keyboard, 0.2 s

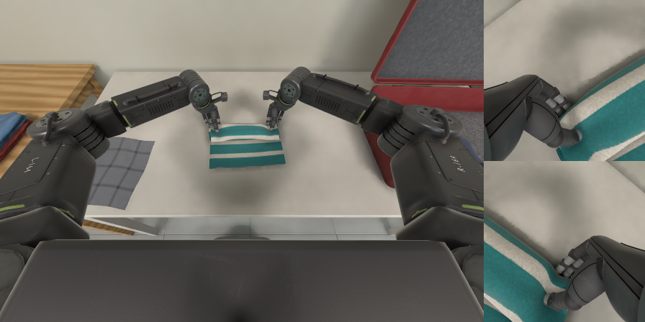R 111 505 451, -16 91 -40, -5 39 92, 32, tips 15 8 104, 18 51 106, 3 54 105, -10 54 102, -23 56 92. L -94 504 441, 19 91 -38, 5 -39 -92, 27, tips 13 -13 104, 17 -52 106, 3 -53 106, -11 -54 102, -23 -52 92. Base. Head 0 60. Camera 1285, 0 87 50, 100 0 0

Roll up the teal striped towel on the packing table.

R> s1 k2 x5 index 0 -4 0 middle 0 -3 0 ring 0 -3 0 little 0 -4 0 L> s1 k2 x17 thumb 0 3 0 index 0 4 0 middle 0 3 0 ring 0 3 0 little -1 3 0
